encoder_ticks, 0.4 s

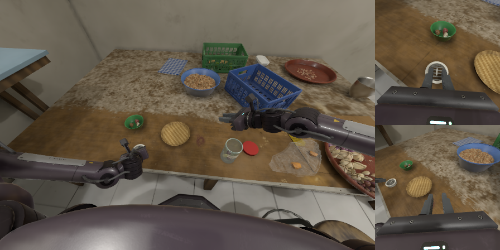R joints 103 69 -122 119 -16 -1 -95, 533 -128 225, 53 63 -57, 76 -65 0, 22. L joints 76 68 -136 130 26 -78 -76, 402 297 76, 65 37 -67, 49 -87 0, 20. Torso joints 365. Base. Head 5 52. Camera 128 7 669, 61 5 -79, 9 -100 0
3224,2830,662,3401,1869,2033,966,22,2914,2826,502,3529,2344,1157,1181,20,365,0,0,2048,2105,2639

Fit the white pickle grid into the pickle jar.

3224,2830,662,3401,1869,2033,966,22,2909,2827,508,3528,2341,1157,1181,14,365,0,0,2048,2105,2639
